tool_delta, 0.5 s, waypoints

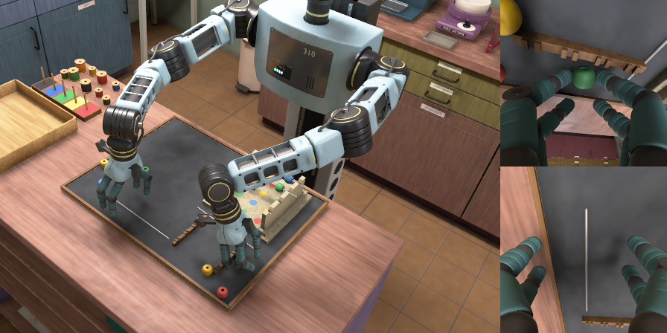R -233 897 854, -5 100 -5, 62 7 78, 87, tips 19 -51 131, 19 52 131, -19 53 131, -19 -53 131. L 65 915 699, 35 93 -13, 37 0 93, 21, tips 19 18 131, 19 -19 132, -19 -18 132, -19 19 131. Base. Camera 949, 5 67 74, 100 -8 0

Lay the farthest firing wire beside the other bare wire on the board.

R500500503500500499451t500525479i500474480m500474480r500525480 L497500490501500501482t500492498i500511496m500511496r500489497 B501500500
